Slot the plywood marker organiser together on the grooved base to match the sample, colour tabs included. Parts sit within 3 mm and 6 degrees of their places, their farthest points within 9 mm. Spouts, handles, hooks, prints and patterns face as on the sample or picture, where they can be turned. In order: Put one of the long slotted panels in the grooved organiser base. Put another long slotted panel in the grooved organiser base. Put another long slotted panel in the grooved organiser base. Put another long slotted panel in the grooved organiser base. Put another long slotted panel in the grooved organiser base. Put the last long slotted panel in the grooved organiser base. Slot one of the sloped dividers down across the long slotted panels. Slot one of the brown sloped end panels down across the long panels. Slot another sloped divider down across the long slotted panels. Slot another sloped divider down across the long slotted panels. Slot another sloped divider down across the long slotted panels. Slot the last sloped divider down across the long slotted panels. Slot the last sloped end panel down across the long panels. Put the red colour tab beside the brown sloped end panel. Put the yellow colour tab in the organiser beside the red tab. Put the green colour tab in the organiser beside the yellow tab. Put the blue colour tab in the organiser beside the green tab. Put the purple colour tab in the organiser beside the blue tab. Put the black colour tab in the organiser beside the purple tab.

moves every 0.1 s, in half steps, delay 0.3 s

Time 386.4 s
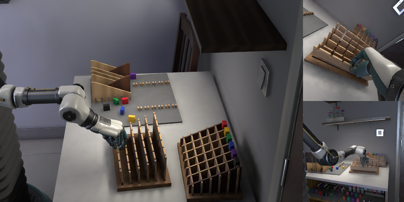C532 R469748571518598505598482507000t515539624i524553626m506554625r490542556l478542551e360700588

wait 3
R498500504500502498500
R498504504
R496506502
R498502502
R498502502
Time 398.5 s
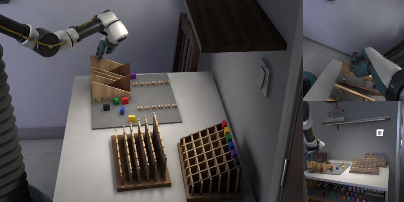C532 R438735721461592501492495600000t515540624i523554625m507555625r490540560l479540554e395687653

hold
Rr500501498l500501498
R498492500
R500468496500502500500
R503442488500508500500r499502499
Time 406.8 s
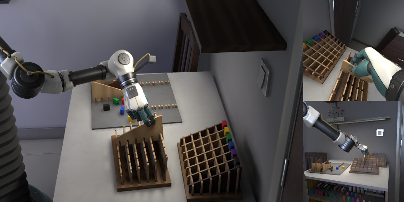C532 R498725576538592499511494401000t515539624i523554625m505554625r490543556l478542551e398685577

R498510500
R498510502
R498510502
R498510502
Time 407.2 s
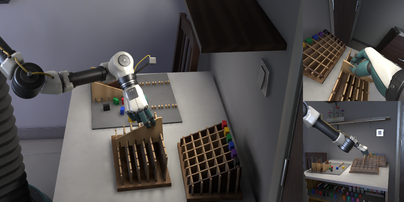C532 R498727576538592499511494401000t515539624i523554625m505554625r490543556l478542551e398686578

R498510500
R498510500
R498510500
R498512502
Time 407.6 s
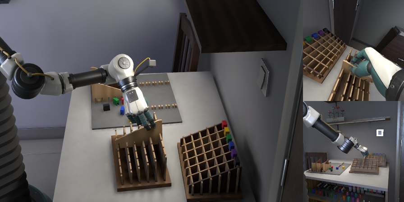C532 R498729576538592499511494401000t515539624i523554625m505554625r490543556l478542551e398687579

R498510502t500515495m500493496
R498510502
R498510500
R498508500
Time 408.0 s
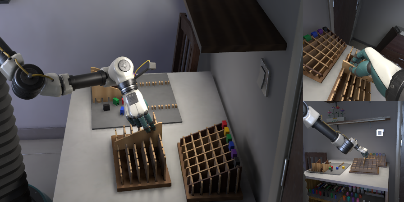C532 R498732576538592499511494401000t515539624i523554625m505554625r490543556l478542551e397688581

hold
hold
hold
Rt500509497i499495498m500496498
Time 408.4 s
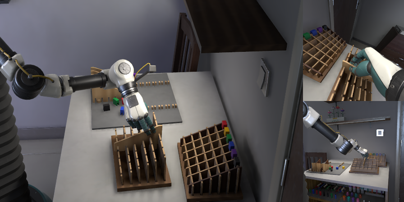C532 R498734576538592499511494401000t515539624i523554625m506554625r490543556l478542551e397689582

Rt500502500i500499500m500499500
R498494502t500498500i500502500m500502500
R498492502t500496500i500504500m500504500
Rt500493499i500508500m500507499r500499501l500499501
R496490500m500506500r500499502
R486478501500498502500i500504500r500498506l501498505
R476468501502498506500t501499500r500499504l501499504
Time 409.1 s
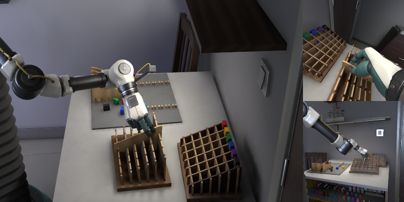C532 R498734576538592499511494401006t514536625i523557625m506557625r490543556l478542551e397689581

R468476503505498514500r500497505l501499506
R464492506505496520500r500498504
R464500506507496522500l500499504
R466502505507496522500l500500502
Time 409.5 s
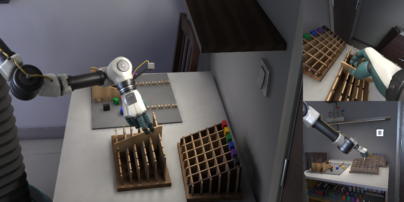C532 R494730576536593500512496401016t515531624i523562625m506562625r490541561l478540555e396685575

R472506505507498520500r500501501
R478512505505498516500r500501501
R486508503r500501501
hold
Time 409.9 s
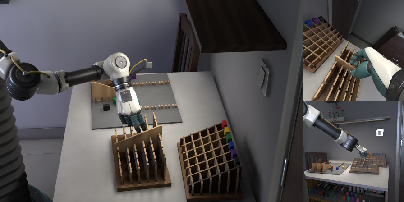C532 R487731578521598506515502401016t515531624i523562625m506562625r490539564l478539559e396681571

Rr500500501
hold
hold
R500500502
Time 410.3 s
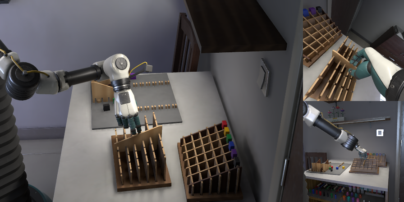C532 R485733578516598507516505401016t515531624i523562625m506562625r490540566l478539560e396682571

R500506502
R498510502
R496510502
R498510502
R498510500
R498512500
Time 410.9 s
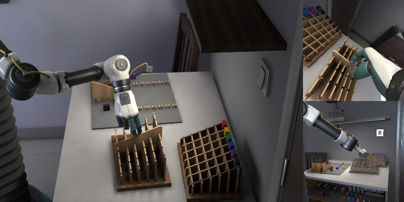C532 R485734578516598507516505401016t515531624i523562625m506562625r490540566l478539560e396683572

R498514502
R500512502
R498512502i501502500
R498512502i501502501
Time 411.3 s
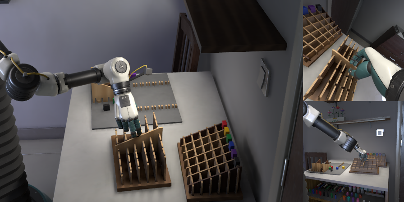C532 R485737578516598507516504401015t515531624i523561625m506562625r490540566l478539560e395685573

R498512502i501503501
R498514504
R500516504502500502500
R502516504i501504501
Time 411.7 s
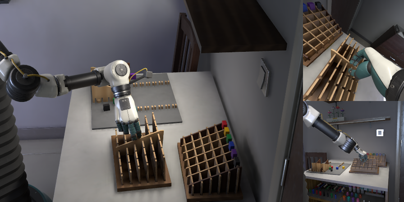C532 R485739578517598507516504401015t515531624i523560625m506562625r490540566l478539560e395686575

R504512502
R500510502i501503501
R500514504i501504502
R500518504
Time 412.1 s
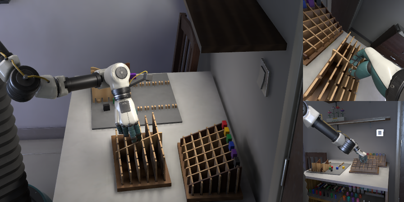C532 R485742578516598507515505401015t515531624i524561625m506562625r490540566l478539560e395687576

R500498504i501505502
R500498506i501507502
hold
R500502504500500500500
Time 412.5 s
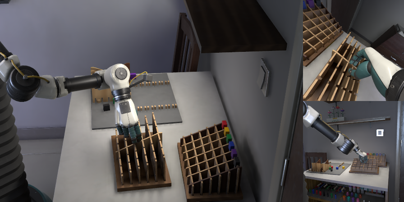C532 R485742577517598507515504401015t515531624i524560625m506562625r490540566l478539560e395688577

hold
hold
R500476506
R500450510502496502500
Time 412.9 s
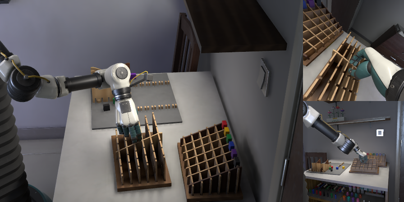C532 R485742578517598507515504401016t515531624i523562625m506562625r490540566l478539560e395688577

R497434528500482504500i500499500
R488438553496464506500i499497499
R485460579494450508500i499496499
R484482595494440510500
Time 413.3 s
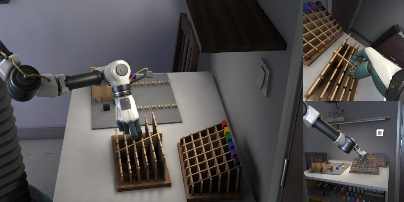C532 R486736579516598508518505402018t515531624i524566627m506562625r490540566l478539560e396683572

R484496603492436510500
R484498603490434508500
R484498603490434506500
R484496601490434504500
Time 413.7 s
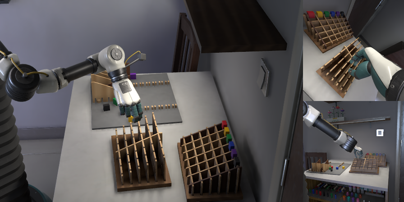C532 R482729596506600508553504415016t515531624i523562626m506562625r490540566l478539560e394687575

R482498601490434502500
R482498603490434502500
R480498603488434503500
R482496601488436501500
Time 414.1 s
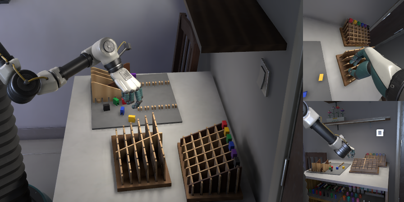C532 R479729617499600501586502449016t515531624i523562626m506562625r490540566l478539560e391697587

R480498603488434497500
R480498601490434496500
R478498601490434494500
R480496599490434492500
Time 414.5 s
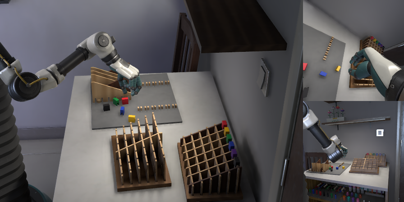C532 R476729638499600492600500494016t515531624i523562626m506562625r490540566l478539560e387704602

R478498599490434492500
R478498599492434492500
R478496599494434490500
R478498597494434490500
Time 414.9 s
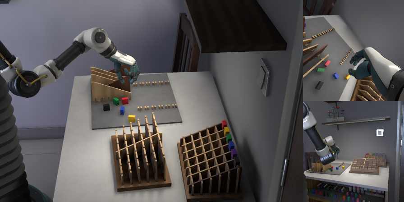C532 R473729659509599486591497541016t515531624i523562626m506562625r490540566l478539560e383708616

R478496597496434488500
R478498597497434488500
R478498595497434486500
R480496593499434486500
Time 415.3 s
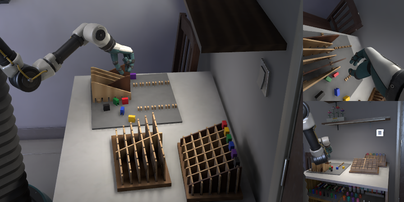C532 R469729680522597488562496579016t515531624i523562626m506562625r490540566l478539560e381707628

R480496595501434486500
R480500589501438488500
R485516565502454492500
R490530536502474496500
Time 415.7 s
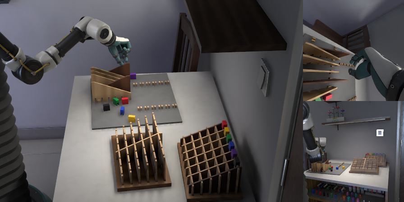C532 R466729701534594500518494598016t515531624i523562626m506562625r490540566l478539560e383704638

R495524514502488498500
hold
hold
hold
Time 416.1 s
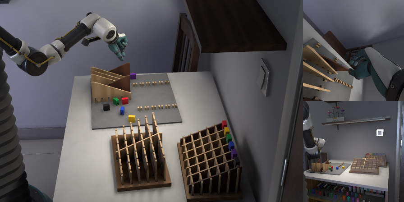C532 R463734714537592511489493599016t515531624i523562626m506562625r490540566l478539560e385701643

hold
hold
hold
hold
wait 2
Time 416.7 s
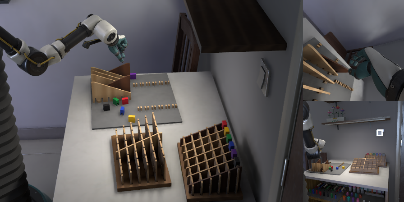C532 R464734714538592512488492599016t515531624i523562626m506562625r490540566l478539560e385701643

hold
R496498498
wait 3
R498516496498500498500
R498538494498500496500
R496546496
R498534500
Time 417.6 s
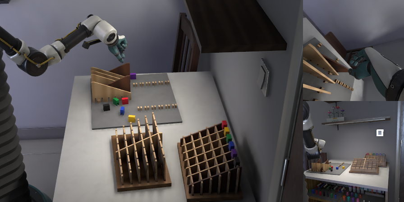C532 R464735713538592512488492599016t515531624i523562626m506562625r490540566l478539560e385701642

R498518500
hold
hold
hold
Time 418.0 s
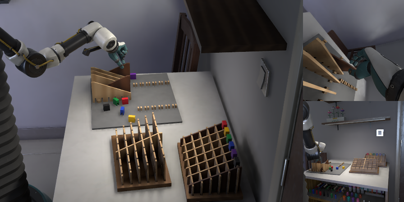C532 R464744713539592511488494599016t515531624i523562626m506562625r490540566l478539560e383702642

R498498500t500504500i500495500m501496500
R498500500
Ri500494499m500496500
R496498500t500504500i500494499m500496500
R496498500i500495500m500496500
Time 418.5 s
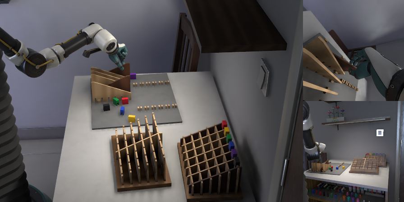C532 R464744713539591511488493599010t515534624i524559626m507560625r490540566l478539560e383702642

R496500500t500504500m500496500
Rt500499500i500501500m500495500
R498500500m500495500
Rt500505498i499496499m500499499
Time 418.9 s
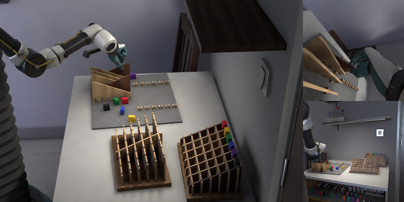C532 R464744713539591511488493599003t515537625i524554626m507555625r490540566l478539560e383702642

R498494500t501514496i499493498m499498498r500501498l501500498
R498482498t502520493i498490497m499496496r500500497
R498466498m499493497l501500497
R496446500t502516494m500492496r500500497
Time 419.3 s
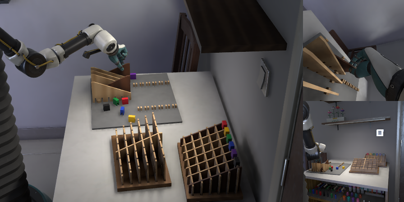C532 R464745713539592511488494599002t515537624i524553626m506554625r490540566l478539559e383702642

R496426502i498491496r500500497l501500498
R498406502r500500497l500500498
R500396496r500500497l500500498
R507400478
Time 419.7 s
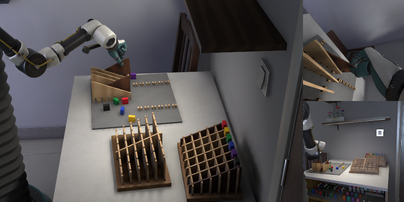C532 R463735713539591511488493599000t515538624i524553626m507554625r490540562l479539556e384702642

R514420453r500501497l500501498
R525450425498498500500
R532476407498496500500
R536490398500496500500r500501498l500501498
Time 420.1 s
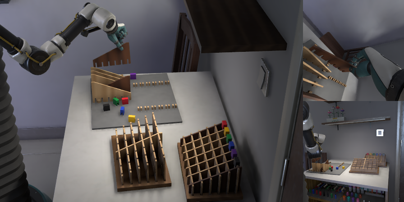C532 R465716708539591511488493599000t515538624i524553625m507554625r490540559l479540554e389699640

R536492400500496500500
R534492400500496500500
R534490402500496500500t503516494r499502499
R534492400500496502500
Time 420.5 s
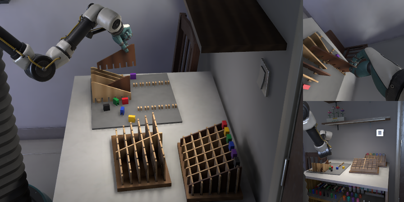C532 R473713687539591511486494599000t515538624i524553625m507554625r490541557l478541552e398698619

R536490400500496502500
R536490398500496500500
R536490398500496500500
R536492398500496500500
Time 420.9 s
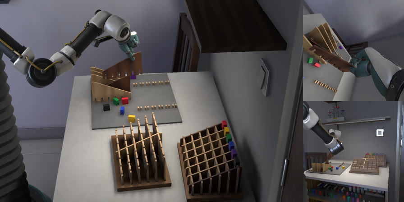C532 R481712666538592512483494598000t515538624i524553625m507554625r490543556l478541551e404689597

R536490400
R534490402500496500500
R532490405
R527492419
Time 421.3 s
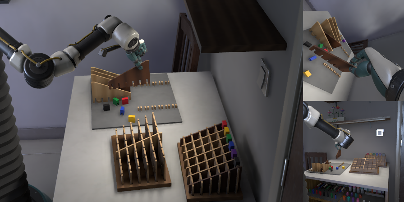C532 R489711645538592513480494598000t515538624i524553625m507554625r490543556l478541551e407676580

R519494439500498500500
R511494470
R502496490
R496496502498500500500
